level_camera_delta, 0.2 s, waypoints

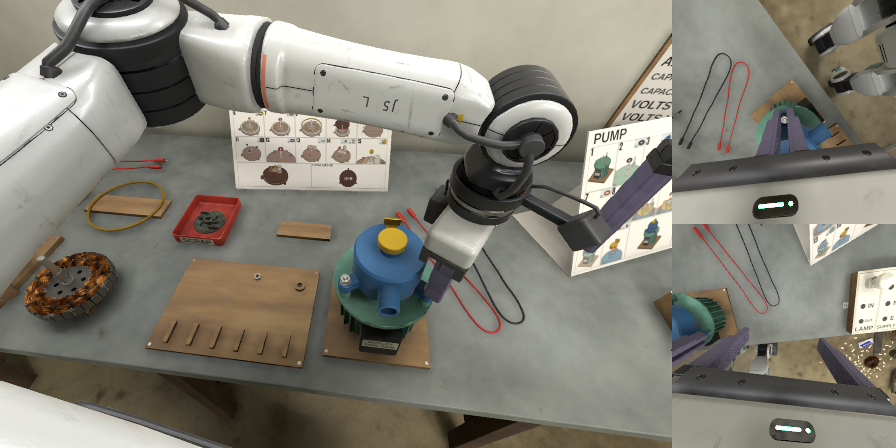R 374 283 205, 0 100 0, 93 0 -37, 128. L 145 378 221, 0 100 0, -63 1 -78, 12. Base. Head 15 48. Camera 561, 0 74 67, 100 0 0

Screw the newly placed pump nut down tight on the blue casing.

R500500500 L496500498500554500488 B500500500 E501500
